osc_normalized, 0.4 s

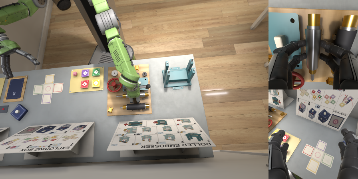R 567 -45 265, 55 56 -62, 74 -67 5, 126, tips 18 -74 147, 18 74 147, -18 74 147, -18 -74 147. L 474 515 40, -1 0 -100, 94 35 -1, 29, tips 18 22 146, 18 -22 146, -18 -22 146, -18 22 145. Base. Camera 711 693 918, -29 -21 -94, -31 94 -12

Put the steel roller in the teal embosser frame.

[0.000, 0.000, 0.000, 0.000, 0.000, 0.000, -1.00, 0.000, 0.000, 0.000, 0.000, 0.000, 0.000, 0.000, 0.000, 0.000, 0.000, 0.000, 0.000, -0.006, 0.011, 0.356, 0.005, -0.004, -0.001, 0.78, 0.000, 0.000, 0.000, 0.000, 0.000, 0.000, 0.000, 0.000, 0.000, 0.000, 0.000, 0.000, 0.000, 0.000, 0.000]
